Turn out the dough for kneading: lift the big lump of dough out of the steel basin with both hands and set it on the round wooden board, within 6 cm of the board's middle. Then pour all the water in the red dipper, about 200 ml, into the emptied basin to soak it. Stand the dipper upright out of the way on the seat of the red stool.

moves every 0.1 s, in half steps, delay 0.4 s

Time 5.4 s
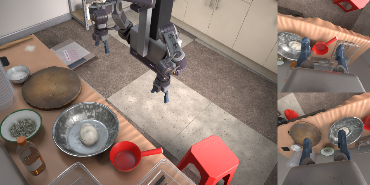C548 R462700508500600500569500427072e473671569 L538721445500600500568500427072e545668503

hold
B501505500
B502518500
B504534500
B506546500
B507548499
B506540499
B503524500
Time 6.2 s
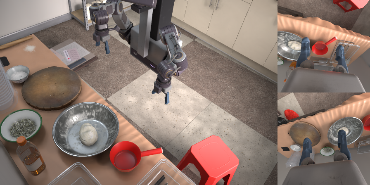C548 R466700503500600500568500427072e477671564 L541721440500600500568500427072e549668497

hold
hold
hold
hold
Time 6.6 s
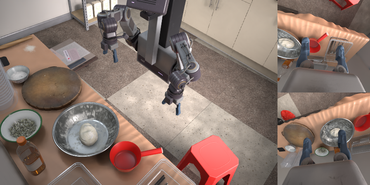C548 R476700488500600500568500427072e486671550 L552721425500600500568500427072e559668484

hold
hold
hold
hold
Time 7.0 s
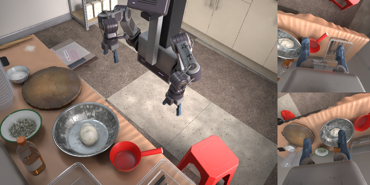C548 R475700489500600500568500427072e486671550 L551721426500600500568500427072e559668484

hold
R495506498498508501460 L493504499501492502460
R489514494497516499460 L484510498501484502460
R480526489496530500460 L468518496500470506460
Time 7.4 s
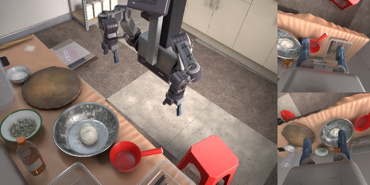C548 R476700489500600500568500427072e486671550 L551721426500600500568500427072e559668484

R474536483493542499500 L454524493501458508460
R465546477489558500460 L438532491500442511460
R458554472487568501460 L429538490501432513460
R453558469486574502460 L422542488501426513461
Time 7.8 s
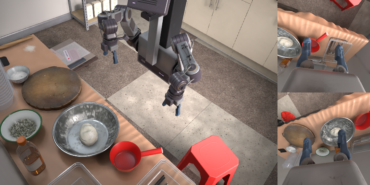C548 R474702488500600499563499422066e487671550 L549722426499600500574501433057e558668484

R451562470485576500460 L420544489502424514500
R451562470484576498500 L419542487504424516500
R451562470483576496500 L419542487504424516500
R451562468483576494500 L419544487507426517500
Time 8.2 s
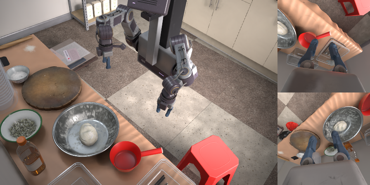C548 R468711484499600493531493405031e490671549 L538728424493600499593507463021e557669482

R451562468483576494500 L418544488507426517500
R451564470484574492500 L418544488509424518500
R451564470484574492500 L417542486509424518500
R451564468483574490500 L419544485512424519500
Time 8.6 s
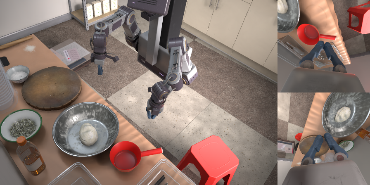C548 R460721479497599485487485402000e491672546 L524736422485599497599515507000e554671480

R451564468480574489500 L417544486512426519500
R452564467480574487500 L418544488515426520500
R452564467479574485500 L418544488516428519500
R452564467481574484500e465532477 L418544488519428520500
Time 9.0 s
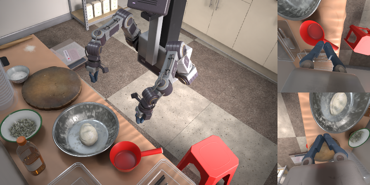C548 R451732474494597478446478418000e487675542 L511743420478597495584522549000e552674475

R451564468480574482500e465536477 L419544485519428520500
R451562470479574480500 L419542485519428520500
R453562469478572479500 L421542486521428520500
R454560471478572479500 L422542488523428519500
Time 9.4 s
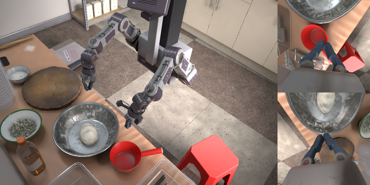C548 R443743468492595470416477451000e481680539 L497751418470595493554522581000e549678469

R456560470478570477500 L424542488525428520500
R456558470479570474500 L424540488525430520500
R456558470479568474500 L426538487526430522500e484554461
R459552473480564476500e456558492 L433536488523436521500e489552463
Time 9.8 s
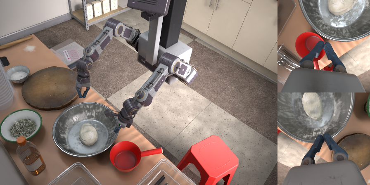C548 R435753463489593464401485493000e474687536 L483758416463593491513515598000e545685463

R465546477481556480500e460554497 L442532489520444518500e491550467
R474534484485544484500e469544497 L456524492516456513500e489542478
R481524490491532489500e481534497 L470518495512470508500e490532487
R489514494 L483510496507482506500e495518493
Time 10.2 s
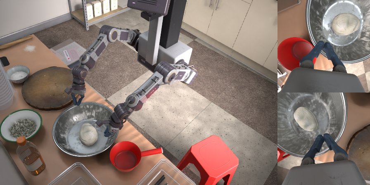C548 R427763459487590458405501533000e467697534 L471765414457590489473498596000e542694456

R496506495 Le499508496
hold
hold
hold
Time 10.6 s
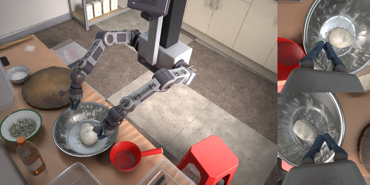C548 R424768456484588455415511551000e463703533 L464768413454588487454489588000e540700453

R505512496 L495512504497502499500
R511528491499496503500 L488528507497506499500e491520495
R521554483500492504500e498532486 L479554513495510498500e482540492
R528576478500488506500 L472574516493512499500e477560490
R531588475502488506500 L471590518492512497500e471570497
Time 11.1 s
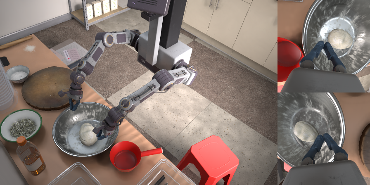C548 R424768456484588455415511552000e463704533 L464768413454588487453488587000e540701453

R528592478502490506500 L473592518493510499500
R521584483 L480586515
R514576488 L486574512
R510558492 L490558508
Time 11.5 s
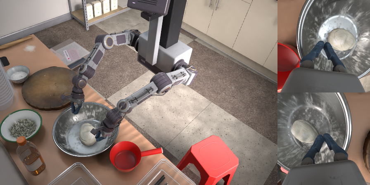C548 R427778453484588454413509548000e463710530 L461777415454588487457491590000e536709452

R505540496 L494540507
R501522497 L497522503
hold
hold
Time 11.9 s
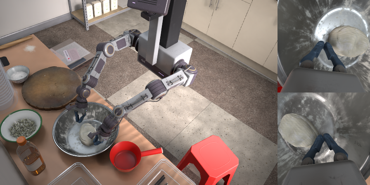C548 R430792450484588455411507545000e464720526 L457792418454588486461494592000e532719453

hold
hold
R500504500 L500504500
R500508500 L500510500
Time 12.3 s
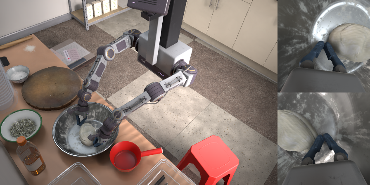C548 R431796450484588455411507545000e464722525 L457796418454588486461494592000e532721453

R500514500 L500514500
R502514499 L500516500
R502516499 L500516500
R500514500 L500514500
R500516500 L500514500
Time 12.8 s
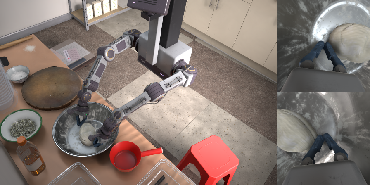C548 R431797450484588455411507545000e464723525 L457797418454588486460494592000e532722453

R500514500500498500500 L500514500500502500500
R500500500500500500500 L500500500500500500500
hold
hold
